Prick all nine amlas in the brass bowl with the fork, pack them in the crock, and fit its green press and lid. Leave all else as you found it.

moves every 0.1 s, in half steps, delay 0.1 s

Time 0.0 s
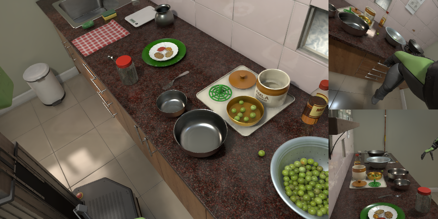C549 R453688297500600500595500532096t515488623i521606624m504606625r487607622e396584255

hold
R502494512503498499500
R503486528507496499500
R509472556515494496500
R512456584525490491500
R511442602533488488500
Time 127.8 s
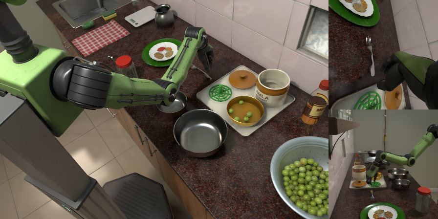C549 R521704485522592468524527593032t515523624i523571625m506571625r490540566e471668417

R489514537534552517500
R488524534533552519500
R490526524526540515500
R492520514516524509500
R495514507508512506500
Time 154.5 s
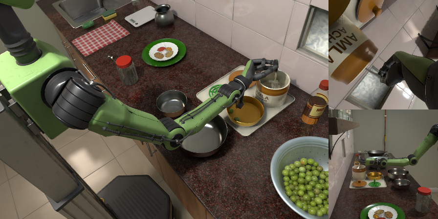C549 R581677444599483501499501600000t511539623i525549625m506551625r490538559e476676376

R538498503
R523484501500502500500
R508470501
R497464501500500504500
R492460499499500506500
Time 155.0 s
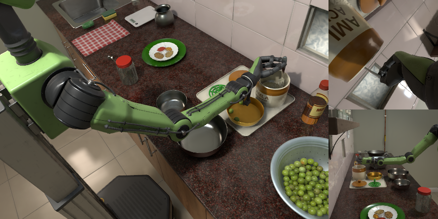C549 R589674445599483499501501600000t511539623i525549625m506551626r490538559e481671379

R487444499497502512500
R481422498497502516500
R467412497499502517500
R447418491500500515500
R419440485501498509500
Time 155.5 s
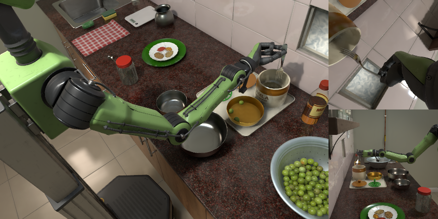C549 R584658444600494498502502600000t511539623i525549625m506551626r490538559e480672377

R398468480499494502500
R390508477500490496500
R395540477499490493500
R416568482499490493500
R443578486499492491500
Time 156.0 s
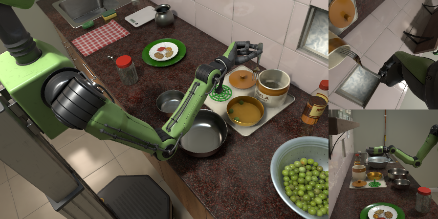C549 R559654440600496504497503600000t511539623i525549625m506551626r490538559e465684368

R471564492
R488538497
R497516501
R499510502
R500504500500500500500
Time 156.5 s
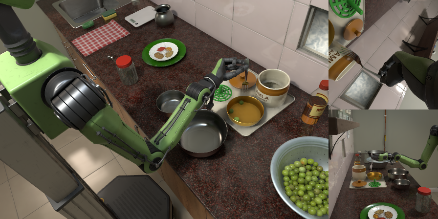C549 R551666438599492507493503600000t511539623i525549625m506551626r490538559e455689362

hold
R500500500
hold
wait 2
Rt514526488m498486491
hold
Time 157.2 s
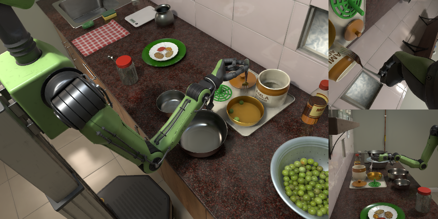C549 R551667438599492507493503600000t511539623i525549625m506551626r490538559e455689361

Rt514526488
hold
hold
hold
hold
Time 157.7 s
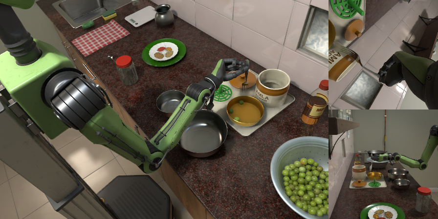C549 R551667438599492507493503600000t515539624i525549625m509551625r490538559e455689361

hold
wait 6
R485498489
R471498477501498498500
R455498463501496498500
R447498456499496497500
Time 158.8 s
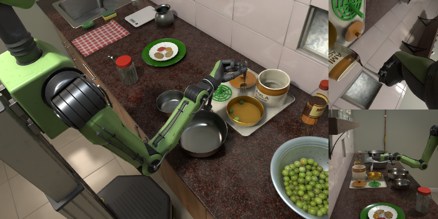C549 R548667436599492508492503600000t515539624i525549625m509551625r490538559e453689359

R453498462
R467498475498498499500
R483498488500498500500
R493498495
hold
